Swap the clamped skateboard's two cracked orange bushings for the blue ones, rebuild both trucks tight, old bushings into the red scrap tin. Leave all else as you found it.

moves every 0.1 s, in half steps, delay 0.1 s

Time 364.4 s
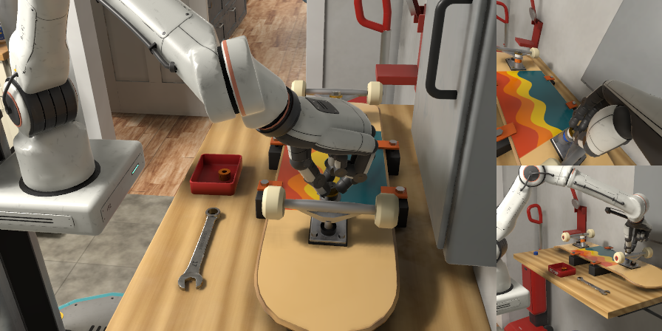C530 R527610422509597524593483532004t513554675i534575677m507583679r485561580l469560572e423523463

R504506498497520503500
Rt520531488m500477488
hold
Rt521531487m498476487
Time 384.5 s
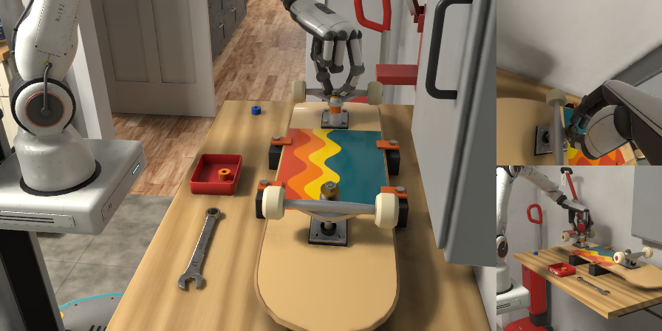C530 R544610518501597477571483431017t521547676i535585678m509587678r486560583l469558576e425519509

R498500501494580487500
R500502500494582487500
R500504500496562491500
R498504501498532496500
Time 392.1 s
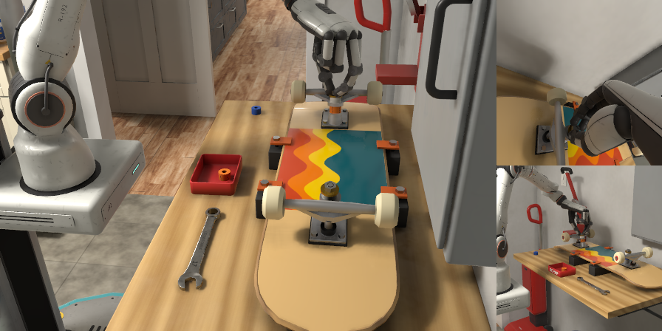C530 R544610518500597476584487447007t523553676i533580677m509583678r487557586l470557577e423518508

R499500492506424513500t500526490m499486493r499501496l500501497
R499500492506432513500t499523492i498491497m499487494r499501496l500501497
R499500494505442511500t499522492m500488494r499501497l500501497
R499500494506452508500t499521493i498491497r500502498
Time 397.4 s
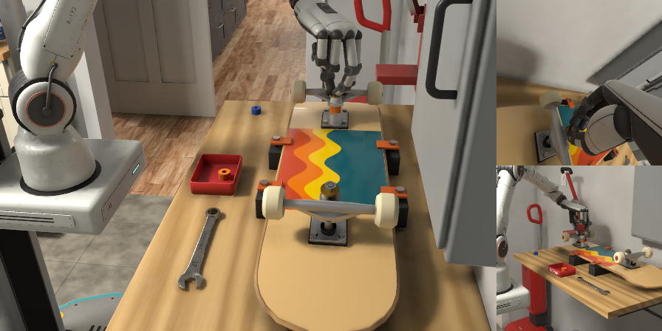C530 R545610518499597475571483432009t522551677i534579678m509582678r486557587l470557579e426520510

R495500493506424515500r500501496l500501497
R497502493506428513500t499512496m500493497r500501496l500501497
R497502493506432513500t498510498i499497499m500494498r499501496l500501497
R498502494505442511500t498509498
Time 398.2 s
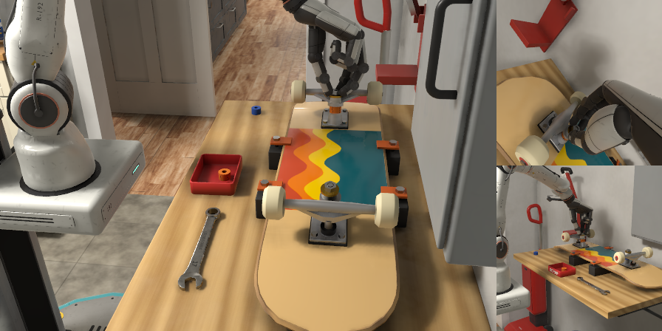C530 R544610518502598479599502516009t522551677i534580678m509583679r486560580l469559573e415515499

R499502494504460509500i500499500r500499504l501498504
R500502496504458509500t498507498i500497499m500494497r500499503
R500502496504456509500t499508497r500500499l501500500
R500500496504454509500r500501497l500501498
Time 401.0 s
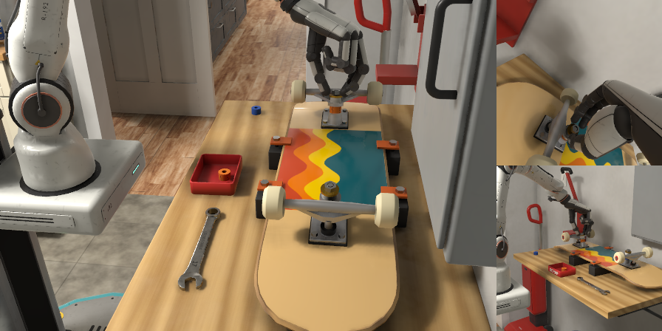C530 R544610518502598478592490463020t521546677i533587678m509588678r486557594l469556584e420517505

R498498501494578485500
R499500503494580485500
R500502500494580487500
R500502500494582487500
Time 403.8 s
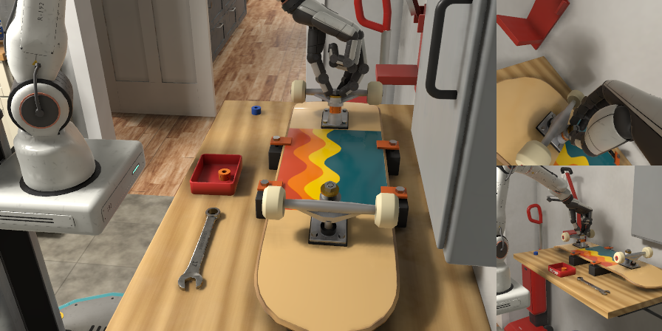C530 R544610518502598478600499503009t522552676i534581677m509583678r486558586l470557578e415515500

R498500496503458507500t500516495m499491496r500501497l500501498
R499500498506458508500t500516495i498492498m499490496
R498498496504458509500t500517494i498492497m500490495r500501498l501500499
R500498496504458509500
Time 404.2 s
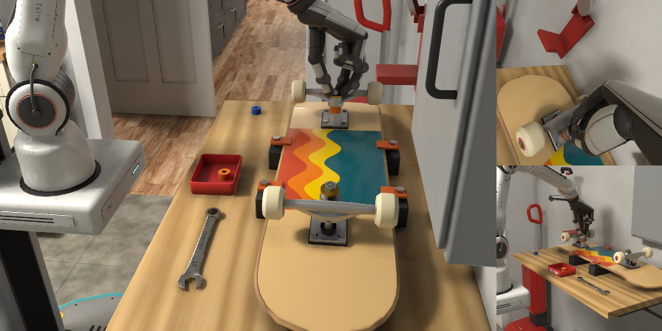C530 R544610517502598481592506538008t522552676i533581678m508583678r486559583l469558576e417515498

R501498497505454511500t501519494i498491497m500489495r499501498l500500498
R499498498505452511500
R499498498505462507500t501521493i498490497m499488495r499501498l500501498
hold
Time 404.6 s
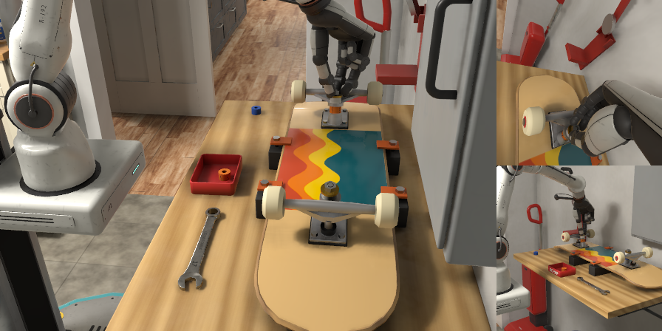C530 R544610517502598482574511567008t522552676i533580678m509582678r485560581l469558574e423517496

R500498500503496503500t500519494i498492497m500489495r500501498
R500498500501500502500t500517494m500491495
Rt500516494i499493497
Rt500515495i499494498m500492496
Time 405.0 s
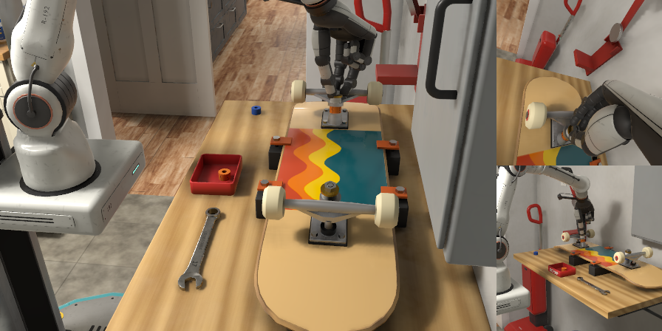C530 R544610517501599483570511570008t522552676i533580678m508582678r486561580l469559573e424517496

R497498499500502500500t500508498i499497499m500496498
R497498499500506500500t500500501i499500500m500500501
R498498501500512500500t500499500i500501500m500501500
R497498499499516498500t500499500i500502500m500502500
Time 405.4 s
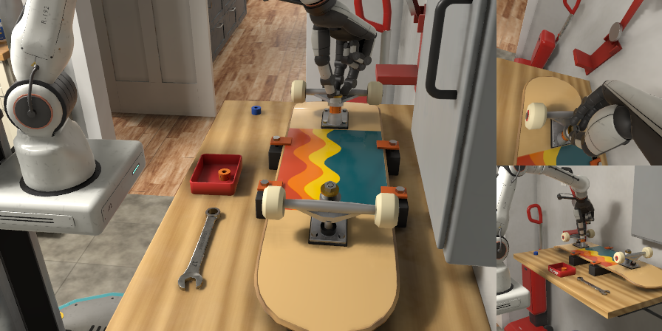C530 R544610517501599483573511568010t521550677i533581678m508582679r486561580l469559573e423517496

R497498499499524494500t501498500i500502500m500503500
R497498499499534492500t501498500i500503500m500503500
R497498499499542492500t501496500i500503500m500503500
R497498499498544490500i499503500
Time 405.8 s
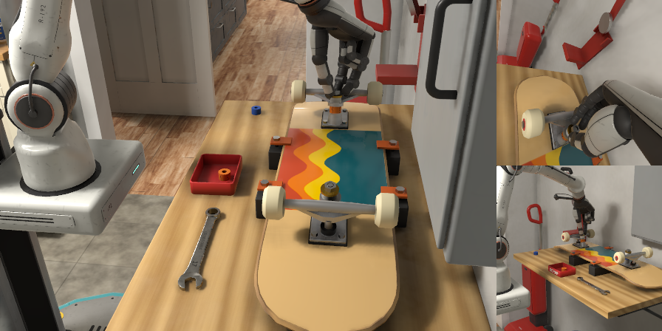C530 R544610517501598483585508551016t522548677i534584678m508586678r486561580l469559573e418516497

R496498500496542491500t500499500i500502500r500499502l500499502
R496498500496542491500r500497509l500499505
R498498501496542491500r500499507l501498504
R498498501495542489500r500499504l501498507
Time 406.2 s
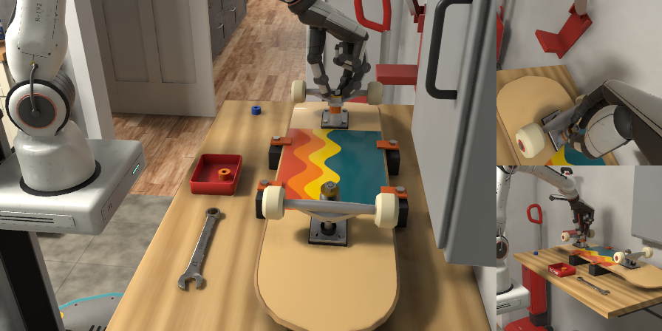C530 R544610517501598481597504525020t522546677i533587678m508587678r486559583l468558575e415515498

R498498501495546489500t499500500m501500500r500500503
R497498499495548489500l500501504
R497498499495554489500r500500503l501500502
R500498500496564486500r500500503l501500502
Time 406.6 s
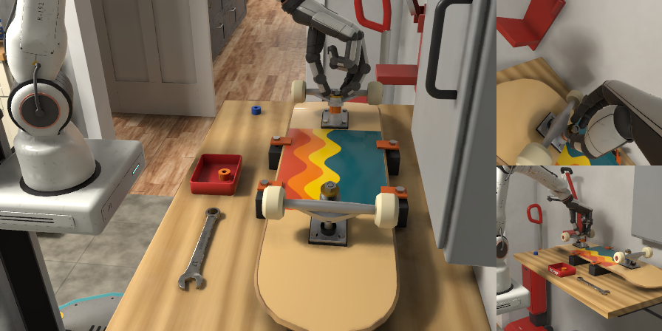C530 R544610518502598479599495487019t521546677i534587678m509587678r486558589l469557582e416515502

R500498500495572485500r500500503l501498502
R500498500494576485500l500499501
R500498500494578485500r500499502l500499501
R499500503494578485500
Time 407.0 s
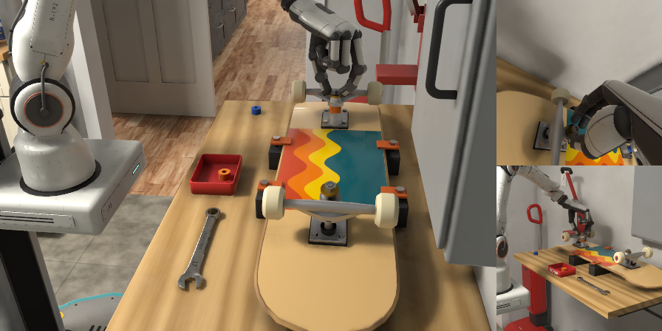C530 R544609518502597477581486444019t521546677i534587678m509587678r486558592l469555584e423518508

R498502501494578487500
R500502500494578487500
R498502501495568489500
R496502502498538494500
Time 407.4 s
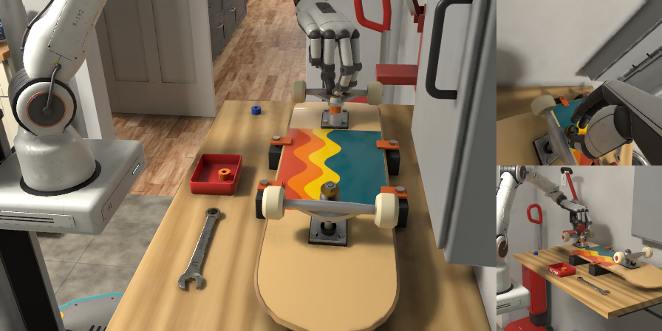C530 R545609518499597474528476407020t521546677i534587678m509587678r486557594l469555585e442532520

R497500497500512500500
R497500497
Rt501499500
hold
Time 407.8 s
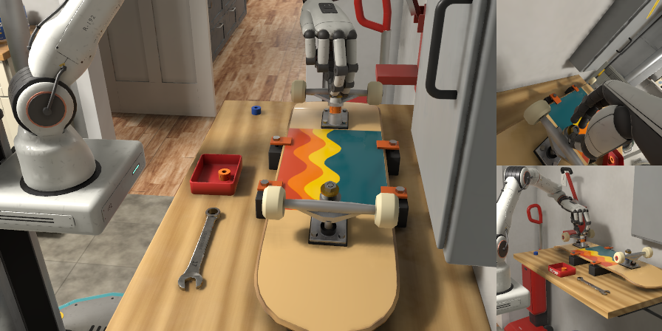C530 R545610518497597474518475405019t521547677i534587678m509587678r486557594l469555585e444534520

Rt501500500i500499500m500498499
R497498497500498500500t500504500i500495500m500494499
R497498497500494500500m500494500
R497498497499488503500t500499500i500495500m500495500
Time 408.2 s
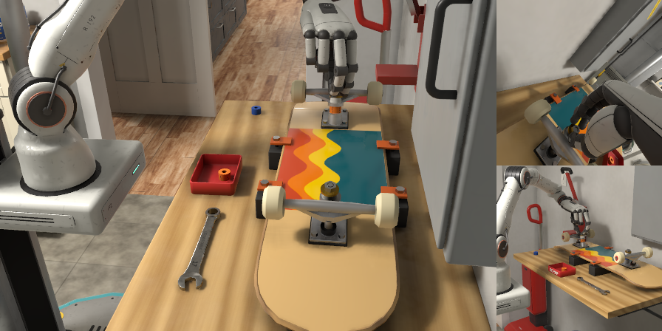C530 R545610518497597474519475405014t521548677i534584678m509584678r486557594l469555585e444533520

R497498497500484504500t501508498i499497499m499497498r500500499l501501499
R497498497501466508500t502520493i498492497m499492495r500500496l501501497
R497498497503440512500t503531488i497488494m499487493l501501496
R496498495504426514500t503530488i498488495r500500496l501501496
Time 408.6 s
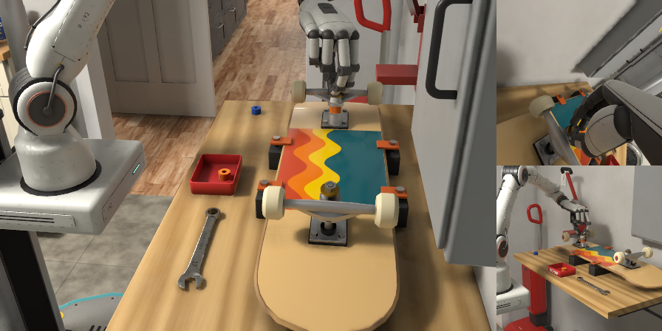C530 R545610518498596474546478414008t522551676i533580677m509582677r486557590l470556582e436527516

R495498493504424514500t503531488i498487495m499485493r500500496l501501496
R498498494506422515500r500501496
R498498494506420515500t502530488r500501496l500501497
R499498494506426513500t501528489m500487494r500501496l500501497
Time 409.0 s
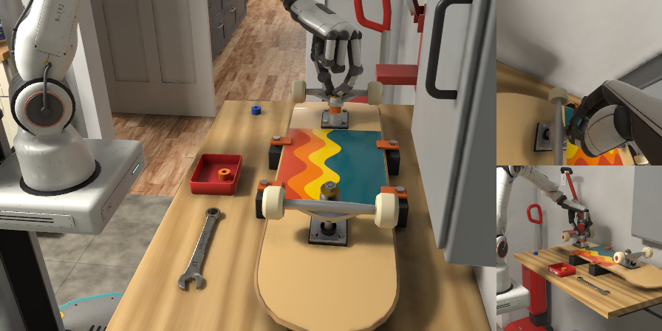C530 R544610518500597475584487447006t523552676i534580677m507580677r486558586l470557578e425519509

R498498496506430513500t500527490i497487495m501488494r500501496l500501497
R498500496505436511500t500526490r500501496l500501497
R498500496507444510500t500524491i497488495m500489494l500501497
R499500498506454508500t499523492i497489496m500490495r499502498
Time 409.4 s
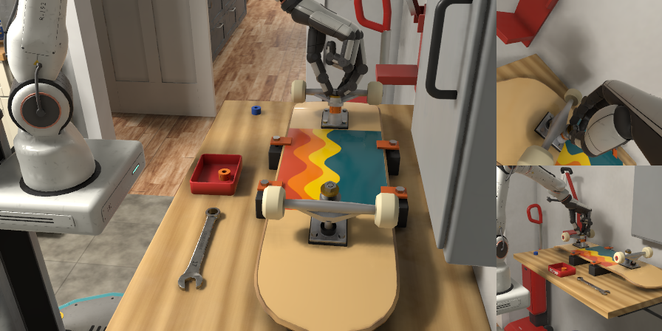C530 R544610517502597478600498500007t523553676i534581677m508581677r486559581l469559573e415515500

R499500498506458508500t499522492m500489495
R499500498506458508500r499502499
R500500496506458508500t500521492i497490496
R499500498504458509500
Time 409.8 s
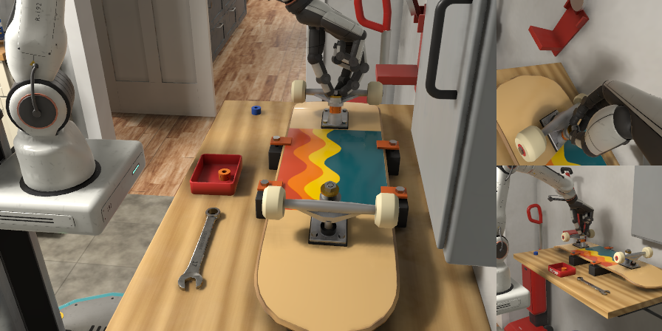C530 R544610517502598480596503527007t521553676i534580677m508582678r486560580l469559572e415515499

R499498498504458509500t500520493
R499498498505456511500
R499498498505452511500t501521492m500488494
R499498498505454511500
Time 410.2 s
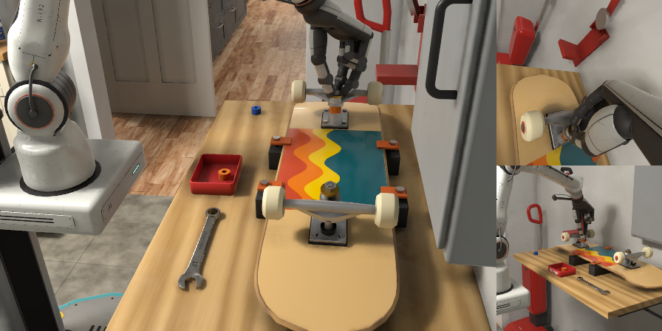C530 R544610517502598482579510560007t521552676i534580677m508582678r485561580l469559572e420516497

R500498500505472507500
hold
Rt500523491
R498498501501500502500
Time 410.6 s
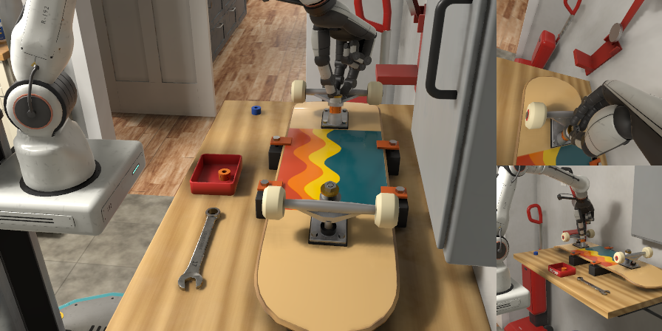C530 R544610517502599483571511570007t522552676i534580677m508581678r485561580l469559572e423517496

Rt500524491i498489496m500488494
hold
Ri497489496
hold
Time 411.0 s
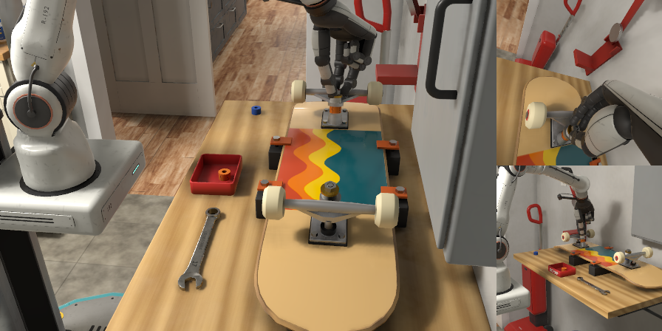C530 R545610517502599484570511570007t521552676i534580677m509582678r485561580l469559572e424517496

Rt500515495i498493498m500492496
R498498501500506500500t500504499i500498499m500498499
R498496501500510500500t500499500i501500500m500501500
R497496499499514498500t500499500i500502500
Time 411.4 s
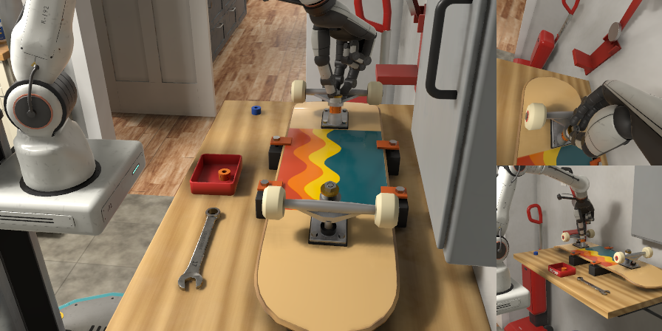C530 R544610517501599484573510568009t520550676i534580677m509582678r485561580l469559572e423517496

R497498499498520496500t501499500i500502500m500502500
R497498499498532494500t501498500i500503500m500503500
R497498499497540493500
R496498500498544490500i500502500
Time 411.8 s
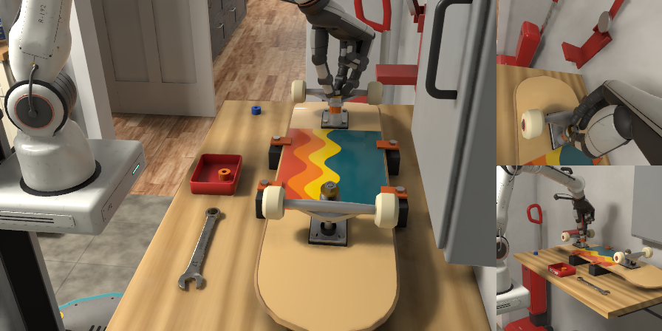C530 R544610517501598482586508550015t521548676i535584677m509585678r485561580l469559572e419516497

R496498500498544490500i500501500m500502500r500499501l500499501
R496498500496542491500r501499502l500499502
R498498501496540491500t500499500i500501500r501499502l500498505
R498498501495542489500t500498500r501498508
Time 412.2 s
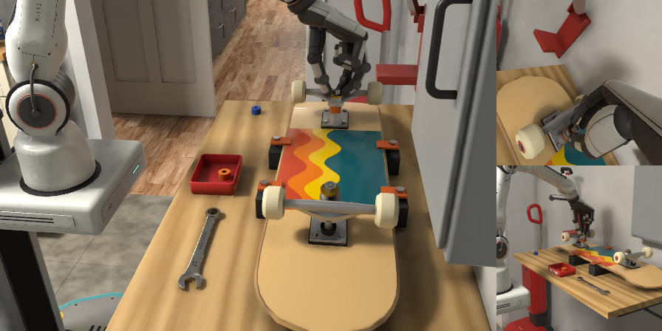C530 R544610518501598481598502520017t521548676i535585677m509587678r486560582l469558575e415515499

R497498499495544489500i499502501r499498506l501498508
R497498499496548491500r499499504
R497498499496552491500r499500503l501499505
R500498500494560487500t500500501r500500503
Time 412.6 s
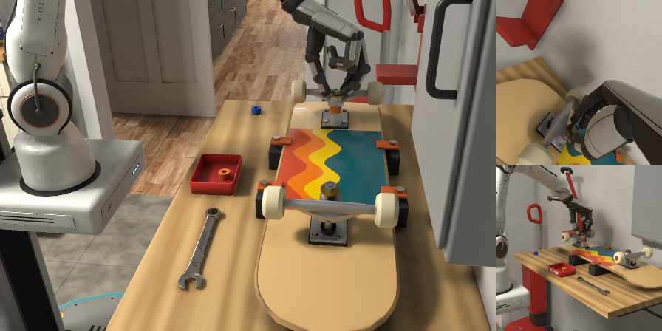C530 R544610518501598480599496490019t521546676i534587678m509587678r486558588l469556582e415515500

R500498500494570485500r500500503l501500502
R500498500493574483500r500500503
R500498500493576483500r500500503
R498500501495576485500
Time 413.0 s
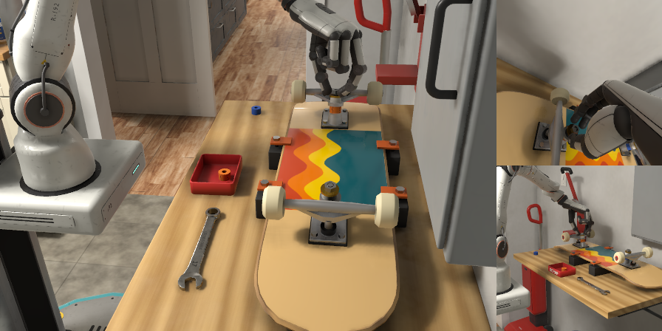C530 R544609518501597477580485442019t521546677i534587678m509587678r486557592l470556585e422518507

R500500500496574486500
R500500500494576487500
R498500501495570489500
R498502501497542493500
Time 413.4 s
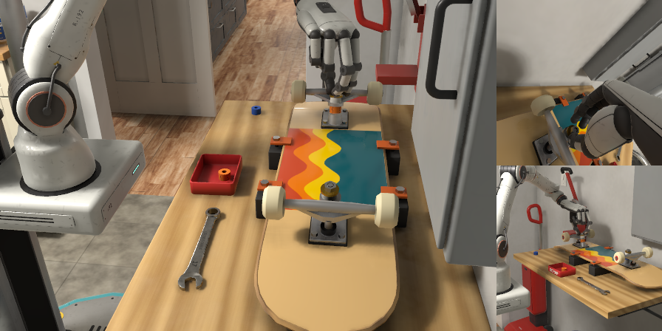C530 R545609518499597475535477409020t521546677i534587678m509587678r486557593l470556585e437527517

hold
hold
Rt501499500
hold
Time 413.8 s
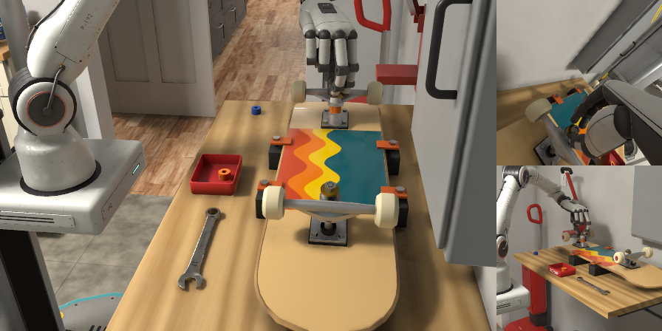C530 R545610518498597474524475406019t521546677i534587678m509587678r486557593l470556585e442532520

Rt500504500i500496500m500497500
R497498499501496502500t500505500i500495500m500495500
R497498499501492502500t500506500i500494500
R497498497499486503500t500501500i500499500m500499500
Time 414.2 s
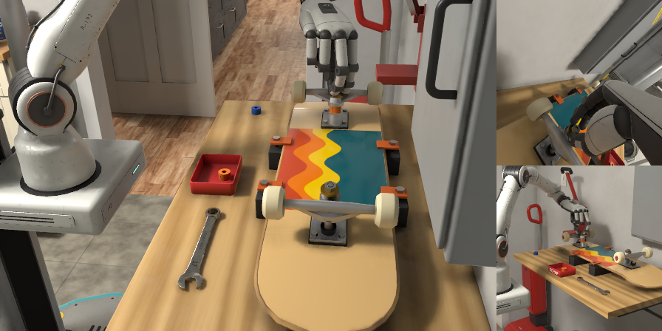C530 R545610518498597474526476407013t521549677i534583678m509584678r486557593l470556585e442532520

R497498497500478504500t501508497i499497498m500497498r500500499l500500499
R496498495502456510500t501509497r500500497l500500497
R496498495504436514500t501511497i499495499m500494498r500500496l501500496
R495498493504428514500t500512497r500500496l501501496
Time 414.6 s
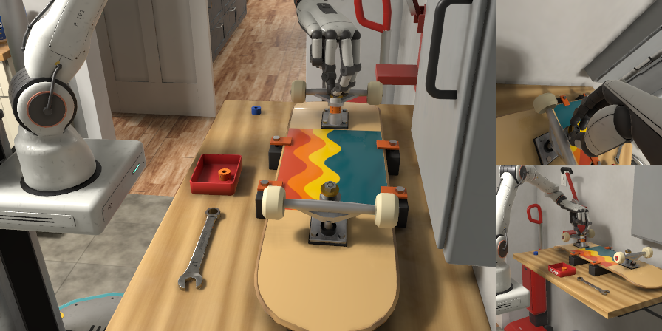C530 R545610518498597474556479420010t523550677i533581677m509583678r486557591l470556582e433524515

R495498493506426513500t499513497m500494498r500501497
R497498493506424513500t499514496i500495498r500501497l500501498
R497500493504426514500m500494497l500500498
R497500493504430514500t499515495i499495498m500493497r500501497l500500498
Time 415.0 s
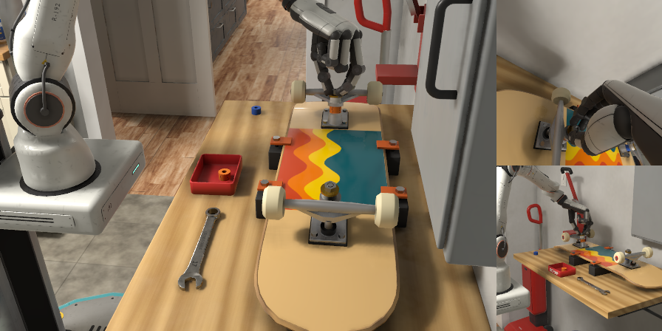C530 R544610518501597476591490461008t523551677i534580677m509583678r486558587l470557579e420517505

R498500494506434513500t499516495i498494498r500501497l500501498
R498500494507442510500t499516495m499492497r500501497l500501497
R498500494506450508500t499517495i498493498m499491496r499501497
R499500494503456507500r499501497l500501497
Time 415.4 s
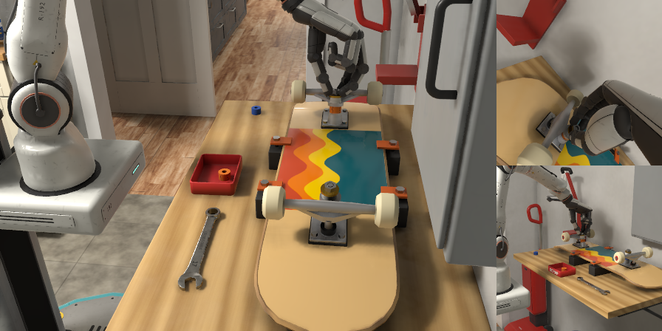C530 R544610518501598478600498499008t522552676i534580678m508583678r486559584l469558576e415515501

R499500494503456507500t500516495r500501497
R500500496504458509500t500514495m500492496r500502497l500501498
R500500496504458509500t500513496i499494498
R500498496506456508500t500512496m500493497
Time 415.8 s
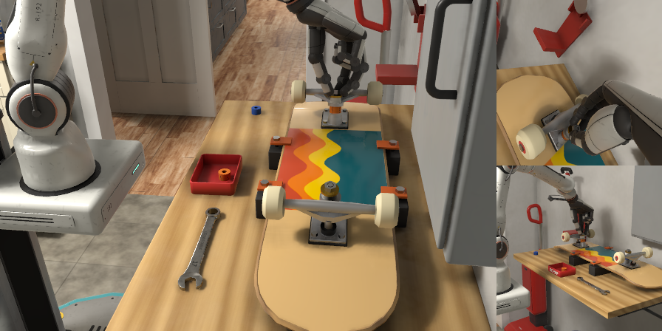C530 R544610518502598480594506535008t521552677i534580678m508583678r486561580l469559573e416515498

R500498496506454508500i499495498
R501498497505454511500
R501498497505454511500t499511496
R501498497505468507500t499512496
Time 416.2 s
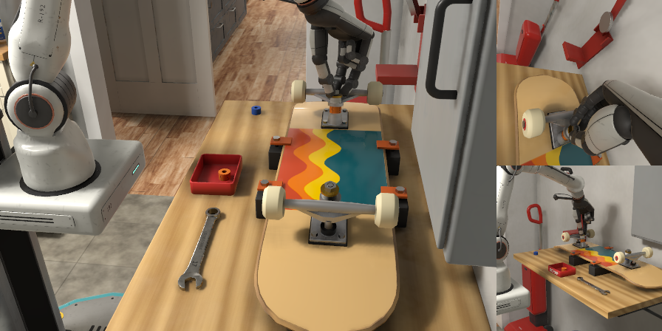C530 R544610517501598482576511564008t521552676i534580678m508583678r486561580l469559573e422517496

R499498498503486503500t500513496
Rt500516495i499494498m500493496
Rm500492496
hold
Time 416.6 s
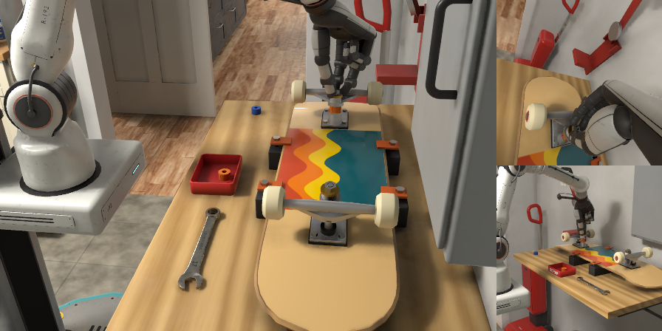C530 R544610517501599483572511569008t521552676i534580677m508582678r486561580l469559573e423517496

R500498500500500500500i498494498
Rt500510497i499496499m500495498
R500498500499504498500t500502500i500499500m500499500
R500498500499510498500t500499500i500501500m500501500
R497498499499514498500t500499500i500502500m500502500
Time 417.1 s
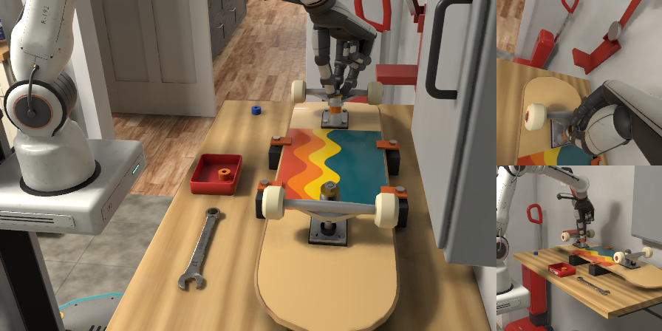C530 R544610517501599483573511568008t521551677i534580678m508582678r486561580l469559573e423517496

R497498499500520496500t500499500i500503500m500503500
R497498499499530492500t500498500i500503500m500503500
R497498499498540490500t501497500i500504500m500503500
R496498500496544491500t501497499
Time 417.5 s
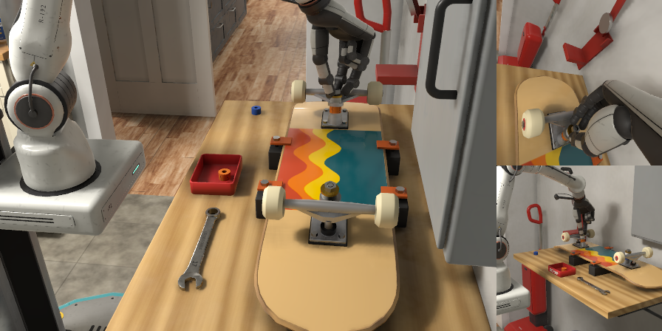C530 R544610517501599483583509555014t521549677i534583678m508585678r486561580l469559573e420516497

R496498500496544491500i500501500
R498498501498540490500t500499500i500501500r500499502l500499502
R498498501498540490500r500500505l501497507
R497498499496544491500i499501500r500498505l501498505
